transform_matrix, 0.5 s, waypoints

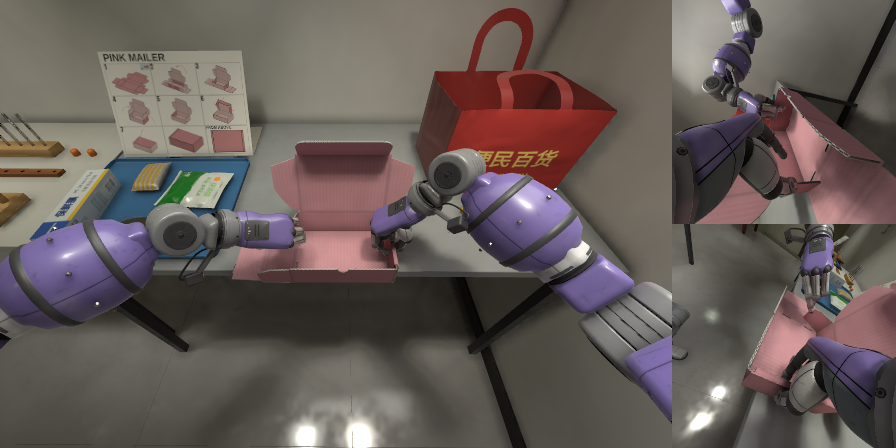R 509 -119 800, -3 -17 -99, 17 97 -17, 0, tips 16 38 123, 19 55 122, 6 45 63, -10 43 55. L 526 98 829, 64 -19 -75, 13 98 -14, 17, tips 15 -24 124, 16 -69 126, 6 -43 74, -10 -40 66. Base. Head 0 49. Camera 176 0 1264, 66 0 -75, 0 -100 0
right matrix: -0.985 0.172 -0.025 0.509 0.174 0.970 -0.168 -0.119 -0.005 -0.170 -0.985 0.800; gripper: 0.000; thumb: 0.016 0.038 0.123; index: 0.019 0.055 0.122; middle: 0.006 0.045 0.063; ring: -0.010 0.043 0.055
left matrix: -0.759 0.130 0.638 0.526 0.009 0.982 -0.189 0.098 -0.651 -0.138 -0.747 0.829; gripper: 0.017; thumb: 0.015 -0.024 0.124; index: 0.016 -0.069 0.126; middle: 0.006 -0.043 0.074; ring: -0.010 -0.040 0.066
base: 0.000 0.000 0.000
head: -0.001 0.849

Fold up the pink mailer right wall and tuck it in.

right matrix: -0.985 0.171 -0.031 0.508 0.174 0.970 -0.167 -0.119 0.001 -0.170 -0.985 0.790; thumb: 0.019 0.068 0.108; index: 0.020 0.036 0.112; middle: 0.006 0.046 0.064
left matrix: -0.823 -0.178 0.539 0.492 -0.293 0.946 -0.135 0.075 -0.486 -0.270 -0.831 0.850; index: 0.015 -0.070 0.125; middle: 0.006 -0.044 0.074; ring: -0.010 -0.041 0.065
